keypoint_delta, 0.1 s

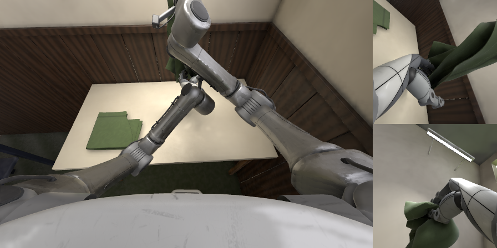R -48 81 600, -20 21 96, -4 -98 20, 6, tips 15 31 135, 26 53 135, 7 55 137, -12 51 131. L 35 424 580, 34 0 94, 88 -34 -32, 76, tips 11 -5 134, 25 -97 136, 6 -97 135, -11 -98 131. Base. Camera 762, 0 84 54, 100 0 0

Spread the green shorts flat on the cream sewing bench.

R500500500500493501501505498t506543481i493478489m499486492r500496497 L500499499496502502504499499t500499500i500500500m500501500r500501500 B500500500
